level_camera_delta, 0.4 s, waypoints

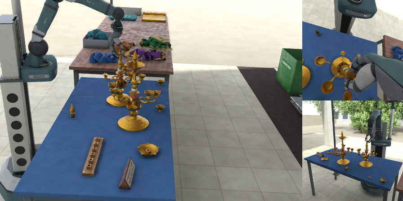R -161 610 1967, 49 80 -34, -67 59 45, 24, tips 15 28 123, 22 65 124, 4 68 124. Base. Camera 931, 2 42 91, 100 -4 0

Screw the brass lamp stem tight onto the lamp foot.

R499501503499604499485t501509498i499493498m500497499 B500500500
